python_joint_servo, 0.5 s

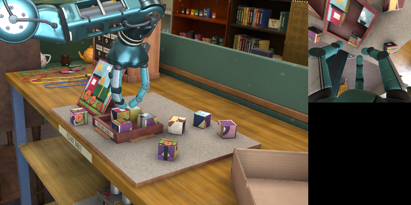R joints -9 5 97 41 -107 89, 376 116 115, -1 -1 -100, 36 -93 1, 38, tips 0 -54 153, 12 7 152, -12 7 152. Torso joints 818. Base. Camera 241 -718 406, 23 92 -33, 97 -22 4
arm.servo_j([-0.162, 0.087, 1.693, 0.708, -1.869, 1.558])
arm.gripper.move(0.038)
arm.move_thumb(0.000, -0.054, 0.153)
arm.move_index(0.012, 0.007, 0.152)
arm.move_middle(-0.012, 0.007, 0.152)
torso.move(0.818)
base.move(0.000, 0.000, 0.000)

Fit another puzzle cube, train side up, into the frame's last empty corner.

arm.servo_j([-0.162, 0.087, 1.686, 0.707, -1.864, 1.554])
arm.gripper.move(0.039)
torso.move(0.822)
